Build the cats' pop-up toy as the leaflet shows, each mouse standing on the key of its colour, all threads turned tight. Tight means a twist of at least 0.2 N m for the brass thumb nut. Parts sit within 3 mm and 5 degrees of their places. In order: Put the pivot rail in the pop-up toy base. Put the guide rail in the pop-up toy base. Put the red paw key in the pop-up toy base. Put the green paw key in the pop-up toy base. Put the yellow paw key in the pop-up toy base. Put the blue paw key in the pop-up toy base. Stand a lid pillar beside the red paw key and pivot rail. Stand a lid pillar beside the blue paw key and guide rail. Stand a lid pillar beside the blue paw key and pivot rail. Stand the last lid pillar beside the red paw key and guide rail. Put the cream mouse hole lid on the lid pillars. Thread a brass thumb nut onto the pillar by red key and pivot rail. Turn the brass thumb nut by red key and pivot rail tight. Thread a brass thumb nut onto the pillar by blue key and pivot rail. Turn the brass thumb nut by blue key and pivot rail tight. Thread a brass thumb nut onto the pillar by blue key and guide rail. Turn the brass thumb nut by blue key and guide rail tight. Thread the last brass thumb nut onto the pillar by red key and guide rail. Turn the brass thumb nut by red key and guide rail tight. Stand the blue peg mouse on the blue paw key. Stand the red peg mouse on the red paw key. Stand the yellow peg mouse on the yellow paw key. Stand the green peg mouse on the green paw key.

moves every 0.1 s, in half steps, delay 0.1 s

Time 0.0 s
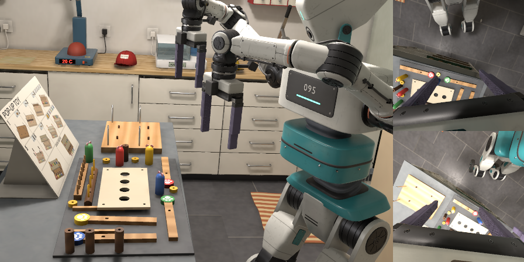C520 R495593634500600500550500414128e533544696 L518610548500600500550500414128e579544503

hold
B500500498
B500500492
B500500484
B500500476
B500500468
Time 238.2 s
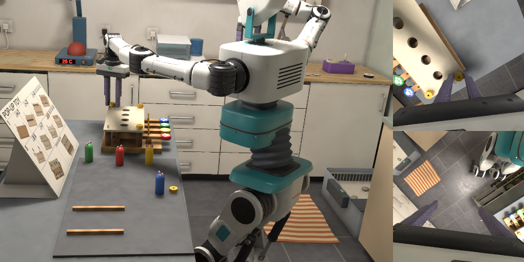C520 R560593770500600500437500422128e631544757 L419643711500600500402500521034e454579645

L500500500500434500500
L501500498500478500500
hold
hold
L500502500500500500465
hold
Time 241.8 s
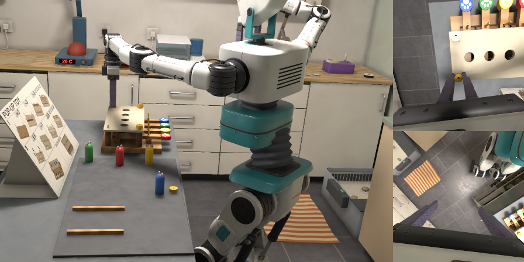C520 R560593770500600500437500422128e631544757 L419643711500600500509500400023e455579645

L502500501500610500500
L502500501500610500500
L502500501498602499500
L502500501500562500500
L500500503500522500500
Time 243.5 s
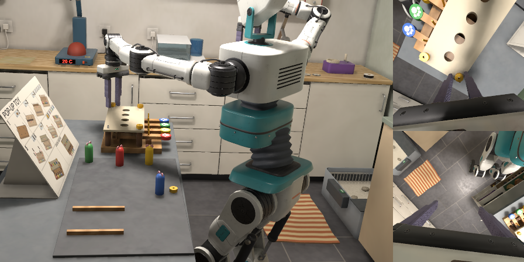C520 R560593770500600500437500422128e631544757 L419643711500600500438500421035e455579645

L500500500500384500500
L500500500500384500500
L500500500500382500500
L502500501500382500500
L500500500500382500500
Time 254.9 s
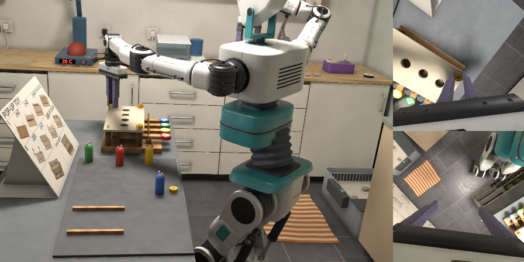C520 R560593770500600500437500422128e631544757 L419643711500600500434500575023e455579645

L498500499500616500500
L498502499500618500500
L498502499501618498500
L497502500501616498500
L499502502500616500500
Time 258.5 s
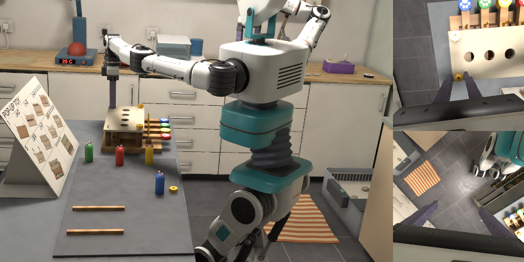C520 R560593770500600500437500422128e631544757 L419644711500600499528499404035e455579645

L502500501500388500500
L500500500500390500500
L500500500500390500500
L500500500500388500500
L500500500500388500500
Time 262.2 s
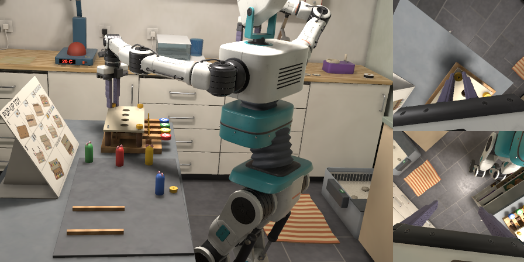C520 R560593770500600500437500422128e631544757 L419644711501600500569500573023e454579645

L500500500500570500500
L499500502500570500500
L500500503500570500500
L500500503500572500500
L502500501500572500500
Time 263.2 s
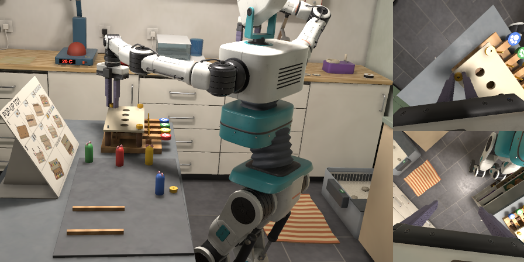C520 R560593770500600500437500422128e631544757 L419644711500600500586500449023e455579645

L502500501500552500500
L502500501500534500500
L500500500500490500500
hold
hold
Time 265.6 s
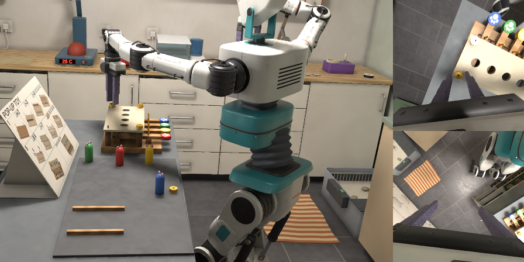C520 R560593770500600500437500422128e631544757 L419638711500600500562500422041e455577645

L500486500
hold
hold
B500500501
B500500507
B500500519
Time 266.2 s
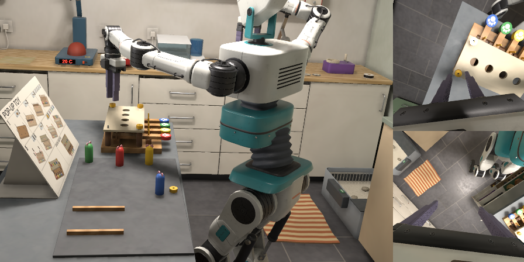C520 R559593770500600500437500422128e631544757 L419635710500600500562500422041e455575645

B500500533
L498500496 B500500546
R496500499 L498500496 B500500556
B500500564
B500500570
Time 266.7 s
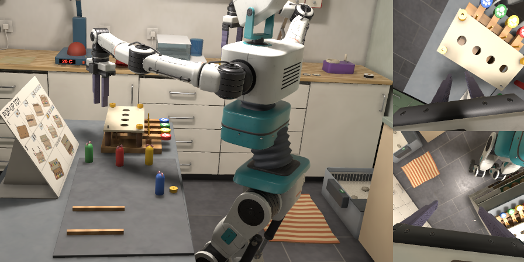C520 R538593767500600500451500413128e614544764 L409635685500600500574500433041e456575629

L501500498 B500500573
B500500572
B500500569
L500500500 B500500564
B500500557
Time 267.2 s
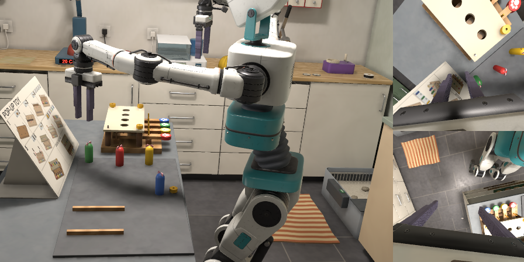C520 R506593754500600500476500403128e580543772 L404635640500600500589500455041e464575598

B500500546
R502500501 L500500503 B500500534
B500500521
L500500503
R502500501 L500500503
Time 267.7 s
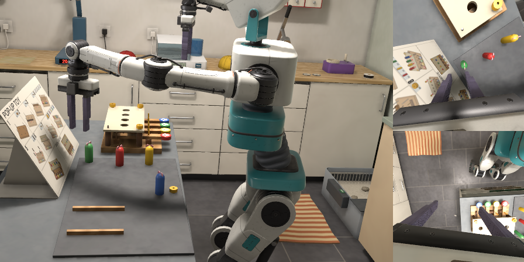C520 R492593744500600500490500401128e559543773 L406635617500600500595500468041e472575583

hold
R502500501
hold
hold
hold
L512500494500494500500
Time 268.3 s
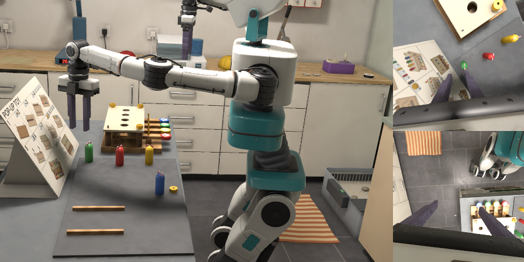C520 R492593745500600500490500401128e559544773 L406635618500600500595500468041e472575583

L525502487500484500500
L548504471500470500500
L569506460501458498500
L589506450501448498500
L602508443501440498500
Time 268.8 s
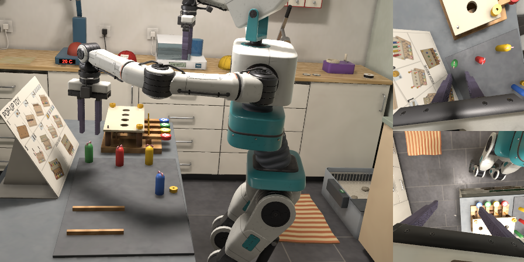C520 R492593745500600500490500401128e559544773 L418636611499600500600501494041e474576566

L609508440501436498500
L613508438501434498500
L612508437501432496500
L612508437501432496500
L613508438500432497500
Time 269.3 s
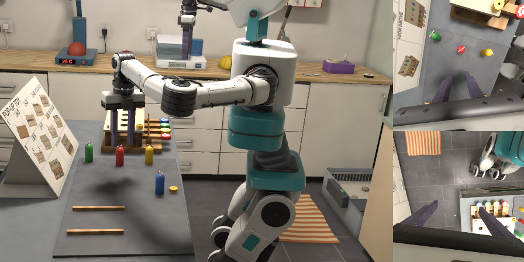C520 R492593745500600500490500401128e559544773 L448638594499600500585501553041e490579535

L613508438500432497500
L612508437501434496500
L609508438501434496500
L598510445500442497500
L583512455500452497500
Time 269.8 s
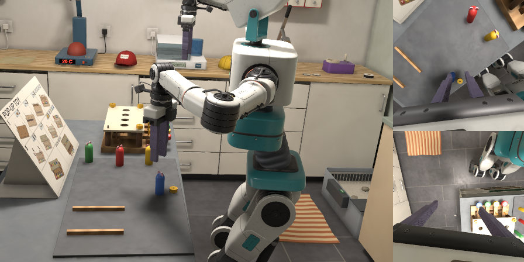C520 R492593745500600500490500401128e559544773 L479641577499600500537500593041e516580515

L556514470500466497500
L532516482500480497500
L515510491500490497500
hold
L500500500
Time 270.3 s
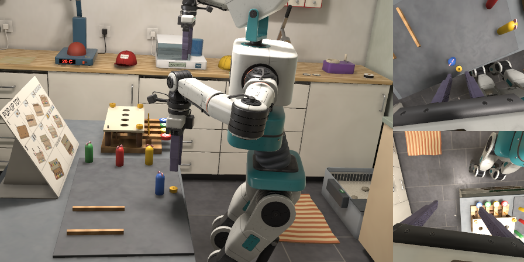C520 R492593745500600500490500401128e559544773 L490644571500600500515500599041e532581509

hold
hold
L499512502
L499528502
L498550503
L498566503
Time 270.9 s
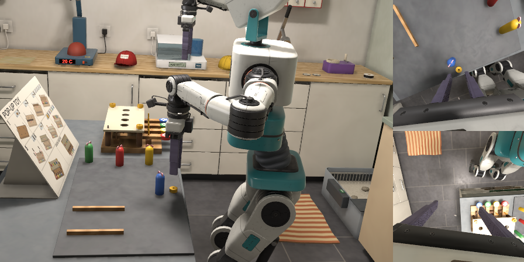C520 R492593745500600500490500401128e559544773 L489648571500600500515500599041e531581509

L499572502
L500566500
L500546500
L500526500
L500512500
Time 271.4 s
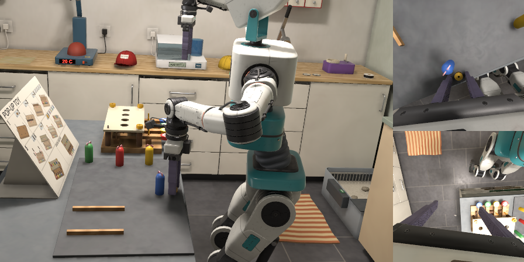C520 R492593745500600500490500401128e559544773 L489664572501600500515500599041e529584510

L500504500
hold
hold
L500500500500500500460
hold
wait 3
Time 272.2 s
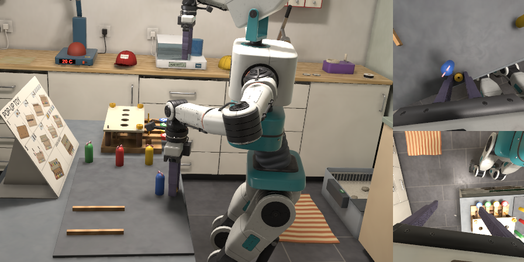C520 R492593745500600500490500401128e559544773 L489666572500600500515500599024e529584510

hold
L500492500
L500478500
L500456500
L500428500
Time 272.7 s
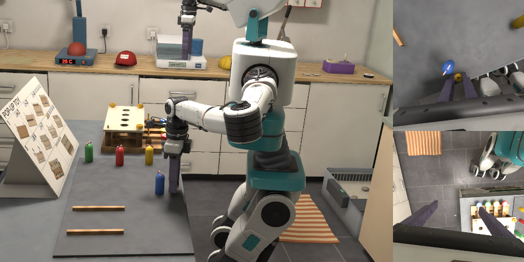C520 R492593745500600500490500401128e559544773 L489662572500600500515500599023e530584510

L498414503500498500500
L493418509500496500500
Re500500500 L479436524498490499500e455486513
L463460542498482499500
L446478560500474500500
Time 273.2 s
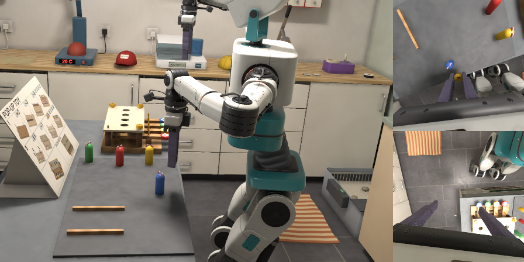C520 R492593745500600500490500401128e559544773 L486642576499600500509500600023e526580510

L433488577500468500500
L426492587500464500500
L423494590502460501500e400490577
L422492591500460503500e411486583
L422492591500460503500
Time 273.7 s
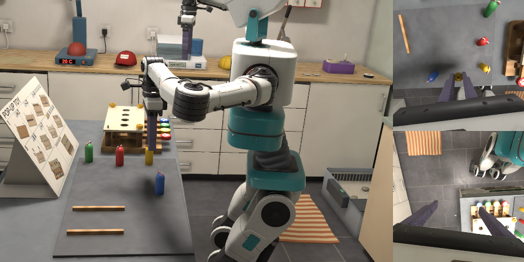C520 R492593745500600500490500401128e559544773 L467639598501600499476501597023e498578527

L422492591500460503500
L419490592502462504500
L420492590502462504500
L420492590502460501500
L420492590500460503500
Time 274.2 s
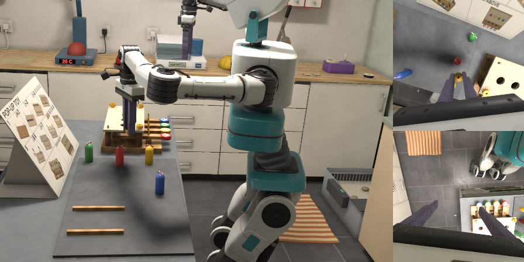C520 R492593745500600500490500401128e559544772 L446637623501600499442501581023e479576553

L420492590500460503500
L428498581502464504500
L439506566502472504500
L455514546499480504500
L470520525500488503500
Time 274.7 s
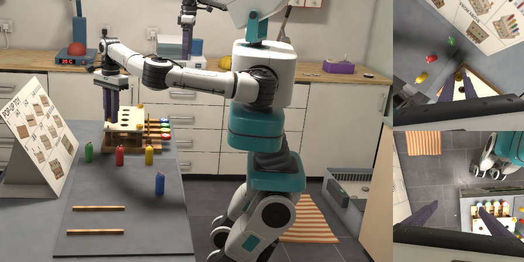C520 R492593745500600500490500401128e559544772 L427636645501600500419501559023e472575584

L483518512500494503500
hold
hold
hold
hold
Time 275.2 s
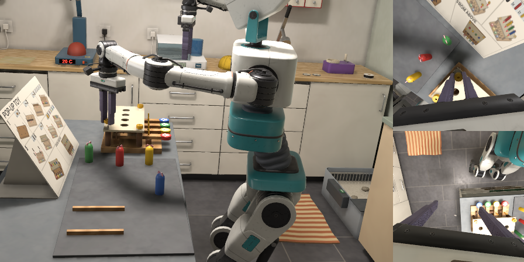C520 R492593745500600500490500401128e559544772 L425639648500600500417500555023e472576590

hold
L500502500
L503506502
L503510502
L502510501
L500510500
L500512500
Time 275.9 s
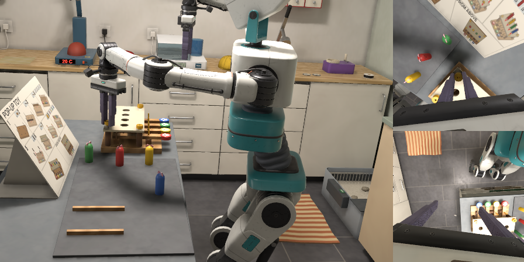C520 R492593745500600500490500401128e559544772 L425641648500600500417500555023e472577590

L500510500
hold
hold
L500502500500548500500
L500500500500598500500
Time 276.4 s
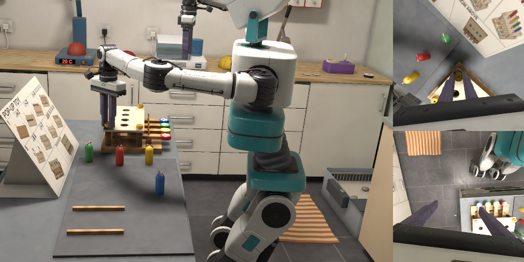C520 R492593745500600500490500401128e559544772 L425643648500600500417500555023e472578590

L500500500500614500500
L500500500500614500500
L500500500500614500500
L499500502500616500500
L499500502500616500500
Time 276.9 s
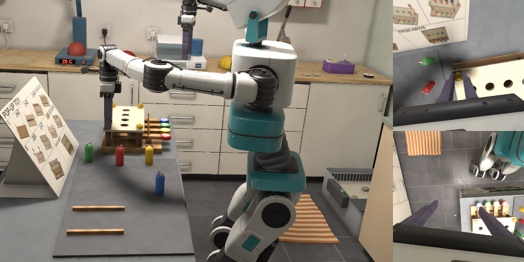C520 R492593745500600500490500401128e559544772 L425643648500600500504500600023e472578590

L499500502500614500500
L499500502500616500500
L499500502500616500500
L499500502500616500500
L500500503500616500500
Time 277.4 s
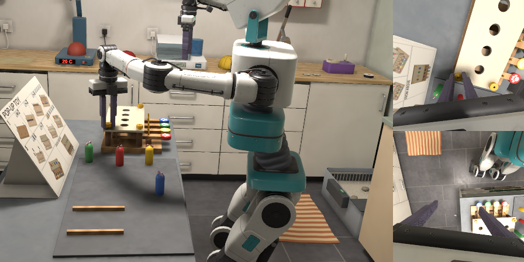C520 R492593745500600500490500401128e559544772 L425643648500600500591500542023e472579589

L500500503500614500500
L500500503500614500500
L500500503500616500500
L500500503500616500500
L502500501500616500500
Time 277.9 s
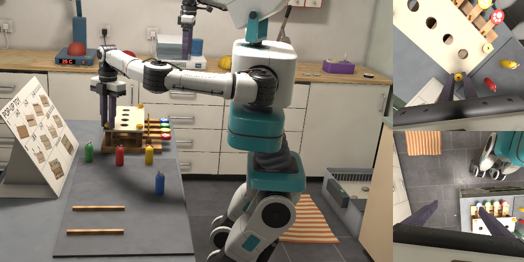C520 R492593745500600500490500401128e559544772 L425643648500600500578500438023e472579589

L502498501500616500500
L502498501500616500500
L502498501500616500500
L502498501500616500500
L502498501500606500500
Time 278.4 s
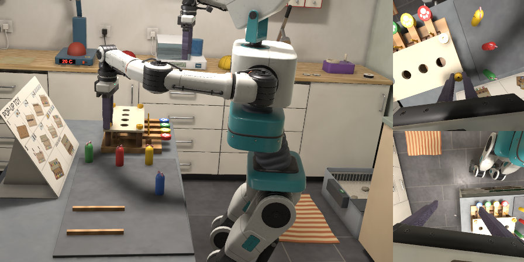C520 R492593745500600500490500401128e559544772 L425643648500600500479500402023e472579590

L503498500500566500500
hold
L503498500500504500500
hold
hold
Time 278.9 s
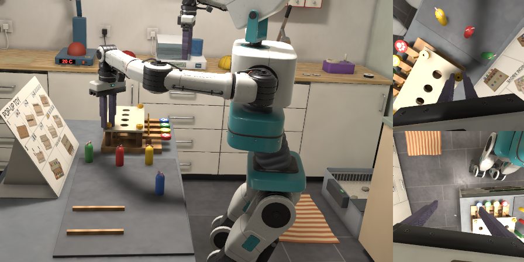C520 R492593745500600500490500401128e559544772 L425643648500600500433500425023e472579590

L500498500
hold
hold
hold
L500500500500500500512
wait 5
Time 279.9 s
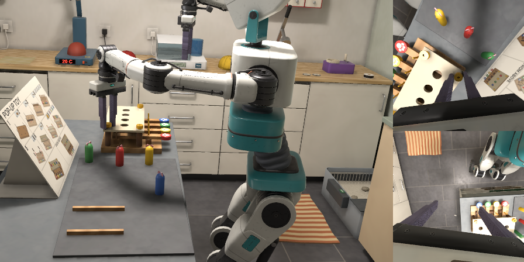C520 R492593745500600500490500401128e559544772 L425643648500600500433501426035e472579590

L500500500500496500500
L501500498500460500500
L503498500500412500500
L500498500500388500500
L500500500500384500500
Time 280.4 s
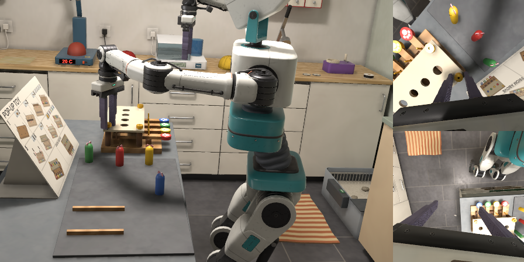C520 R492593745500600500490500401128e559544772 L425643648500600500461500408035e472579589

L501500498500382500500
L501500498500382500500
L500500500500384500500
L500500500500384500500
L500500500500382500500
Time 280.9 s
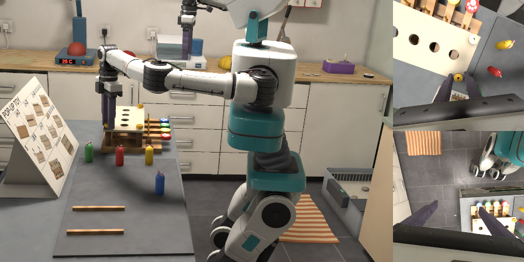C520 R492593745500600500490500401128e559544772 L425643648500600500566500425035e472579589

L500500500500382500500
L502500501500384500500
L502500501502384501500
L499500502502382501500
L498500499500382500500
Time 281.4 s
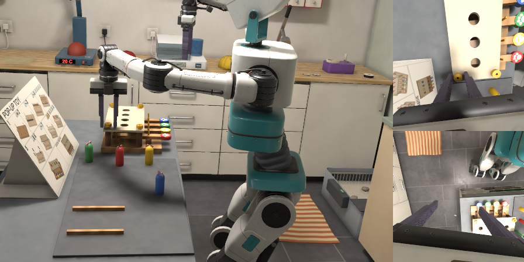C520 R492593745500600500490500401128e559544772 L425643648500600500596500526035e472579589

L500500500500384500500
L500500500500384500500
L500500500500382500500
L500500500500382500500
L500500500500384500500
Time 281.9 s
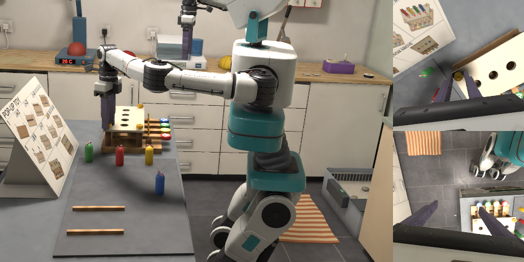C520 R492593745500600500490500401128e559544772 L425643648500600500518500598035e472579590

L500500500500384500500
L500500500500382500500
L500500500499382502500
L500500500499384502500
L500500500500384500500
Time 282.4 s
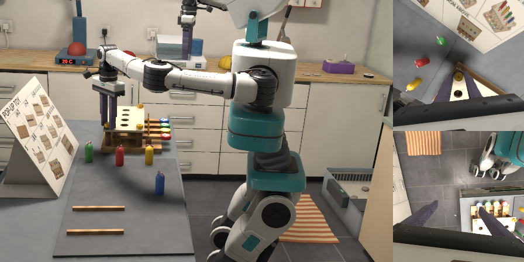C520 R492593745500600500490500401128e559544772 L425643648500600500419500559035e472578590

L500500500500382500500
L500500500500386500500
L500500500500424500500
L500500500500470500500
hold
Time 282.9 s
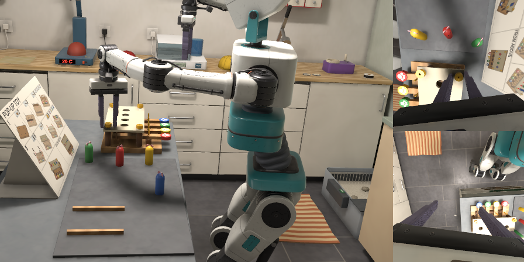C520 R492593745500600500490500401128e559544772 L425643648500600500407500464035e472578590

hold
L500500500500502500465
hold
hold
hold
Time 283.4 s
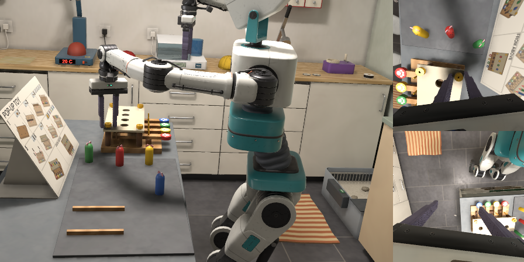C520 R492593745500600500490500401128e559544772 L425643648500600500407500462035e472578590

hold
hold
L502500501501502498500
L502500501501536498500
L502500501500582500500
L502500501500604500500
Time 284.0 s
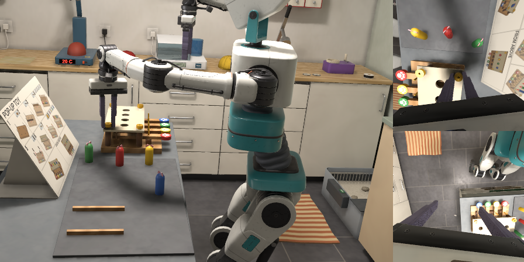C520 R492593745500600500490500401128e559544772 L425643648500600500404500473025e472578590

L502500501500608500500
L502500501500610500500
L502500501500610500500
L502500501500608500500
L502500501500608500500
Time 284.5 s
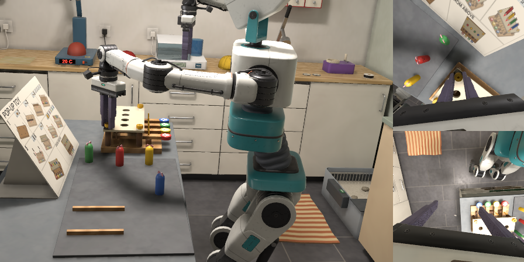C520 R492593745500600500490500401128e559544772 L425643648500600500427500568025e472578590

L502500501500610500500
L502500501501610498500
L502500501501608498500
L502500501500608500500
L502500501500610500500
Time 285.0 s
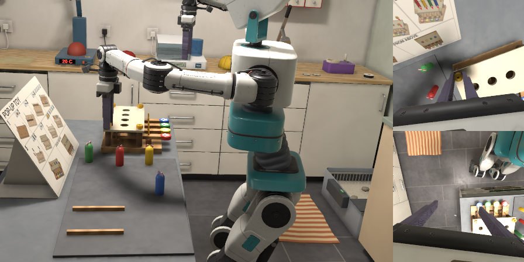C520 R492593745500600500490500401128e559544772 L425643648500600500522500598025e472579589

L502500501500610500500
L502500501500608500500
L502500501500608500500
L502500501500610500500
L502500501500610500500
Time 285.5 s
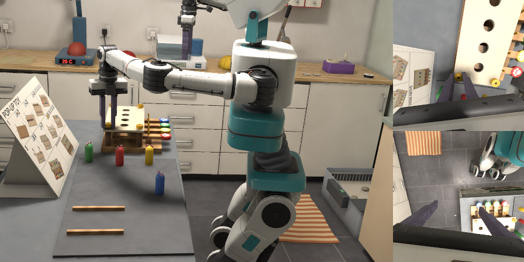C520 R492593745500600500490500401128e559544772 L425643648500600500595500531025e472579589

L502500501500608500500
L502500501500608500500
L502500501500610500500
L502500501500610500500
L502500501500610500500
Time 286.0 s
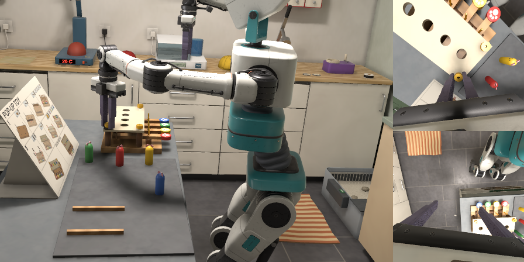C520 R492593745500600500490500401128e559544772 L425643648500600500574500433025e472579589

L502500501500608500500
L502500501500608500500
L502500501500610500500
L502500501500610500500
L502500501500606500500
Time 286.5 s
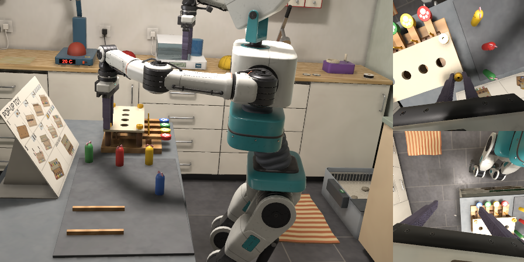C520 R492593745500600500490500401128e559544772 L425643648500600500479500402025e472579590

L502500501500572500500
L502500501500528500500
hold
hold
L502500501500498500510
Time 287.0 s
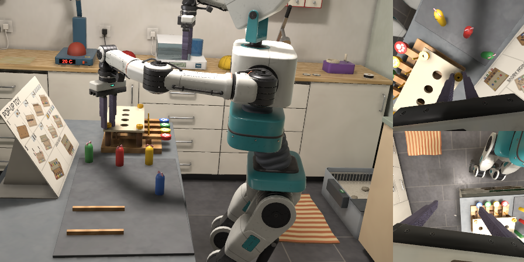C520 R492593745500600500490500401128e559544772 L425643648500600500432500427025e472579590

hold
hold
hold
L500500500500482500500
L498500499500436500500
L500500500500398500500
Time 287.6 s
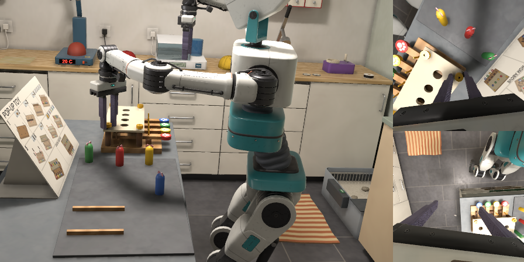C520 R492593745500600500490500401128e559544772 L425643648500600500437500423035e472579590

L500500500500384500500
L500500500500382500500
L498500499500382500500
L500498500500382500500
L500498500500384500500
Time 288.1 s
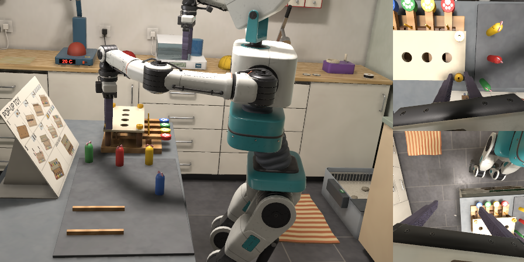C520 R492593745500600500490500401128e559544772 L425643648500600500536500407035e472579590

L500500500500384500500
L500502500500382500500
L500500500500382500500
L500500500500384500500
L500500500500384500500
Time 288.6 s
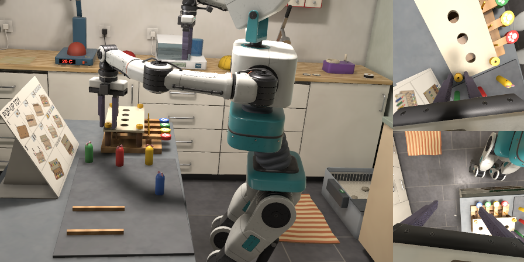C520 R492593745500600500490500401128e559544772 L425643648500600500600500492035e472579590

L500500500500382500500
L500500500500382500500
L500500500500384500500
L500500500499384502500
L500500500499382502500
